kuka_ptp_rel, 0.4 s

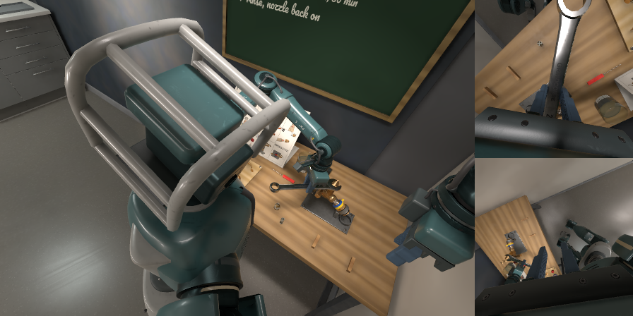R joints 142 37 -99 95 -46 109 -65, 358 -162 504, 1 0 -100, -80 -60 -1, 28. L joints 105 45 -114 107 -82 75 53, 441 192 171, -1 -1 -100, 11 99 -1, 26. Torso joints 426. Base. Camera 53 -253 850, 15 66 -73, 99 -15 7

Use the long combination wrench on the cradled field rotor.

R: PTP_REL {A1 -0.03, A2 0.37, A3 -0.03, A4 0.14, A5 -0.08, A6 0.03, A7 -0.17}
L: PTP_REL {A1 -0.13, A2 -1.46, A3 0.26, A4 -0.14, A5 0.18, A6 -0.20, A7 5.99}
L: GRIP(0.0)
SET_base({forward 0.0, left 0.3, turn_left 0.05})
